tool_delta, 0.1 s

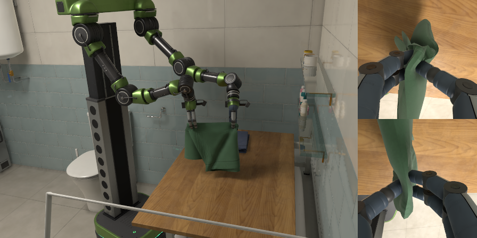R 46 615 1503, 9 97 -22, -14 -21 -97, 4, tips 0 -24 143, 12 -3 145, -12 -3 145. L 249 619 1486, -2 99 -12, -13 -13 -98, 0, tips 0 5 141, 12 -7 147, -12 -11 144. Base. Camera 909, -2 35 93, 100 5 0

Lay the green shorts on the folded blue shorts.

R499501500500500500496t500523491i500482489m500483490 L500501500500500500500t500482490i500525487m500512494 B500525484
